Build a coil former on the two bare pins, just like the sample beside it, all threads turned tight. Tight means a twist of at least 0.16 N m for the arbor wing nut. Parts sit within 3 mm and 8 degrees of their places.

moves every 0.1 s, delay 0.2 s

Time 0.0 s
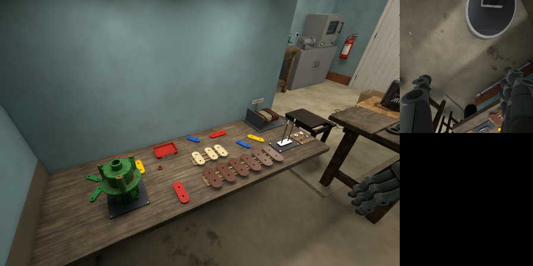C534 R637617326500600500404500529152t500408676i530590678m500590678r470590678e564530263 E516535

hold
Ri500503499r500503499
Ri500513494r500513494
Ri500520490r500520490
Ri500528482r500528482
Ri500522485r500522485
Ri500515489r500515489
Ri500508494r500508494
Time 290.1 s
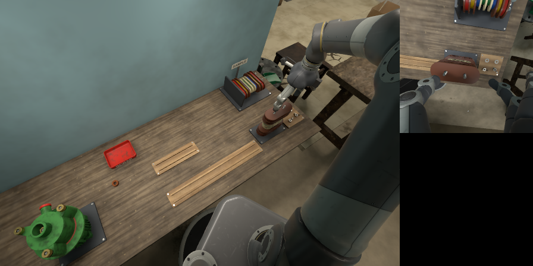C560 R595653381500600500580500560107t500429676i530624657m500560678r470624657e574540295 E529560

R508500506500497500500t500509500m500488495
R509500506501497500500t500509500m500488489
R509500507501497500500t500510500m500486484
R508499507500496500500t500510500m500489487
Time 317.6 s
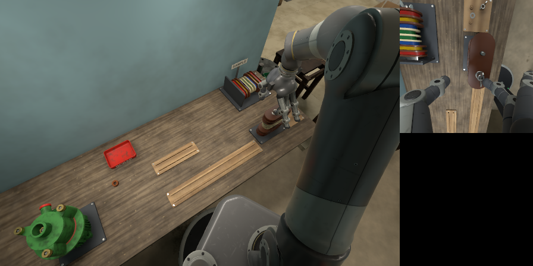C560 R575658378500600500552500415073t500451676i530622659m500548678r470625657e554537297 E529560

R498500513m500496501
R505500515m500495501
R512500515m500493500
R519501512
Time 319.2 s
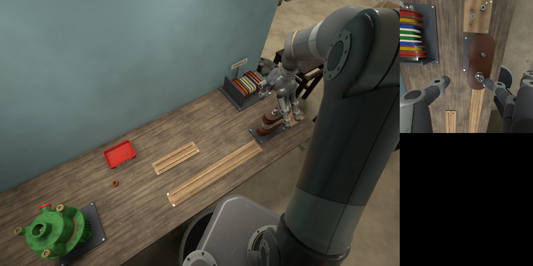C560 R575659378500600500553500415078t500451676i530622659m500552679r470625657e554537298 E529560

R498500513m500493500
R506500515m500492499
R513500515m500491499
R520501513m500491499
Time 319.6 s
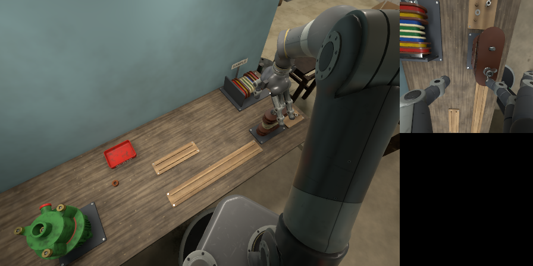C560 R572659382500600500552500415080t500451676i530622659m500554678r470625657e552538300 E529560

R524501509501499500500
R521501502
R516501494m500501501
R509501489m500504501
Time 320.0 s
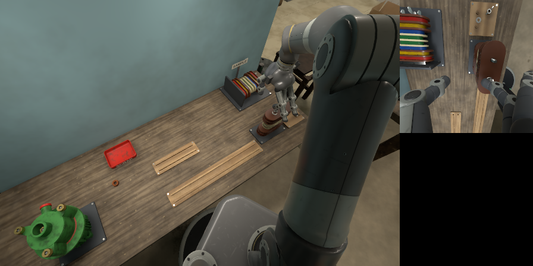C560 R577659386500600499551500414068t500451676i530622659m500542677r470625657e555542303 E529560

R502501486m500506502
R494501484m500507502
R488501485m500508501
R484501488m500507501
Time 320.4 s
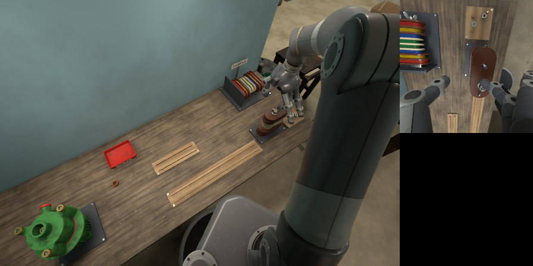C560 R581659383500600500552500415067t500451676i530622659m500541677r470625657e556540301 E529560

R480501492m500505500
R480501499
R484500504
R491500510m500496500
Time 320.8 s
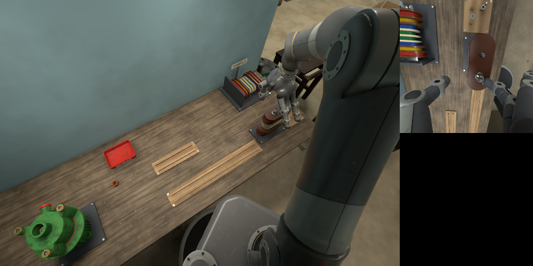C560 R576659378500600500553500415077t500451676i530622659m500551679r470625657e554537298 E529560

R499500514m500494500
R506500515m500492499
R512500514m500491499
R520500513m500491499
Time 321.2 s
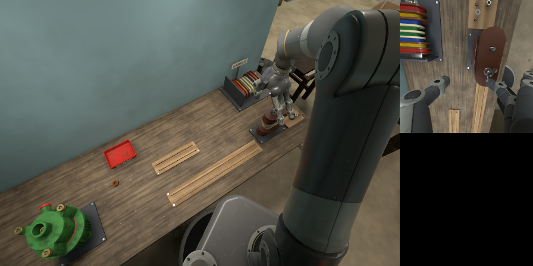C560 R572659382500600500552500415079t500451676i530622659m500553679r470625657e552539300 E529560

R525501509
R521501502
R516501495m500502501
R510501490m500504501
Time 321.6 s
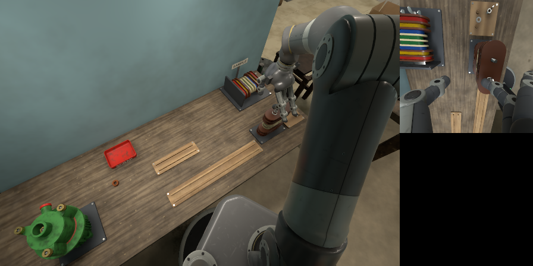C560 R577659386500600500551500414068t500451676i530622659m500542677r470625657e555542303 E529560

R502501486m500506501
R494501484m500507501
R488501485m500508501
R484501488m500508501
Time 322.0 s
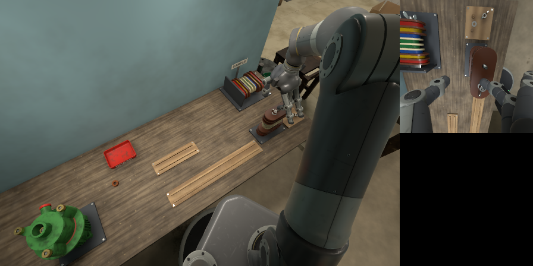C560 R581659383500600500552500415067t500451676i530622659m500541678r470625657e556540301 E529560

R480501492
R481501498m500501500e497497497
R484500504
R492500510m500496499
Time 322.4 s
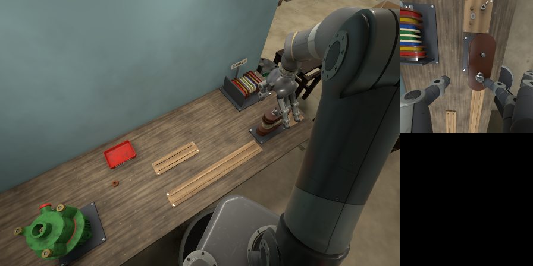C560 R576660378500600500553500415078t500451676i530622659m500552679r470625657e553537298 E529560

R498500514m500494499
R505500515m500492499
R511500514m500491500
R512500510m500492500
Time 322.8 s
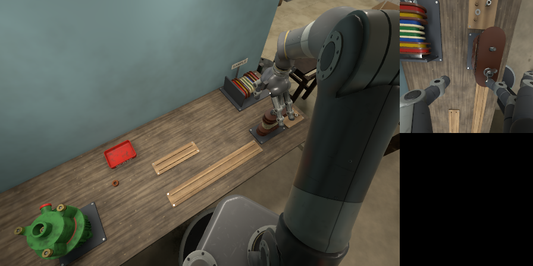C560 R572660381500600500552500415079t500451676i530622659m500554678r470625657e553539300 E529560

Rm500494500
Rm500497500
hold
R503500501
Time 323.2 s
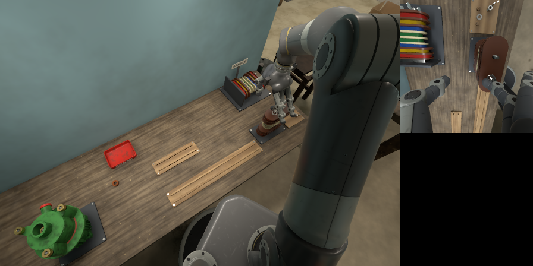C560 R574660385500600499551500414071t500451676i530622659m500545678r470625657e554541303 E529560

R510501503m500501500
R517501504m500502500
R519501501m500504501
R517501495m500505501
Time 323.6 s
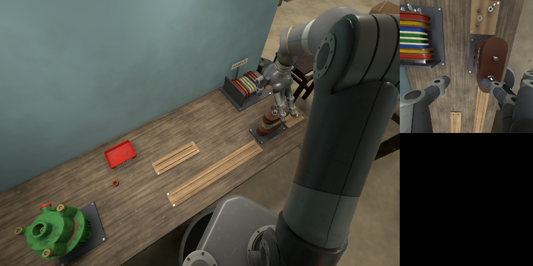C560 R575660386500600500552500414069t500451676i530623659m500543678r470625657e555541303 E529560

R509501489m500506501
R502501485m500506501
R494501484m500507500
R489500485
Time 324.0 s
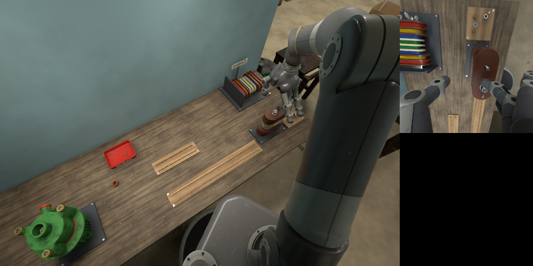C560 R582660384500600500552500415069t500451676i530623659m500543678r470625657e557541302 E529560

R488500489m500505500
R488500494
R489500498
R491500501m500498500
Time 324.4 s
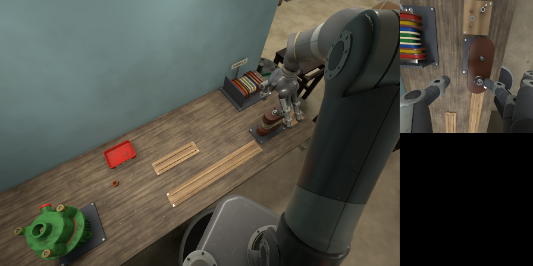C560 R578660379500600500553500415076t500451676i530623659m500550678r470625657e555538298 E529560

R492500503
R491500505m500494500
R490500507m500491499
R489500508m500488499
